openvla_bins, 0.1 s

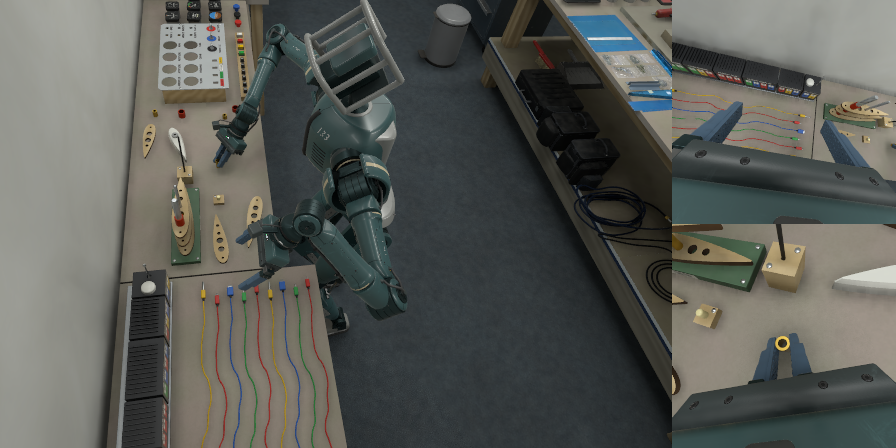R -423 -224 1730, -55 75 37, -64 -67 39, 17. L -208 86 1081, -74 48 48, -16 -82 56, 110. Base. Camera 1357, 11 -57 -81

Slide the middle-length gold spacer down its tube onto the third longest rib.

126 131 112 128 126 126 21 128 128 128 128 128 128 255 128 128 128
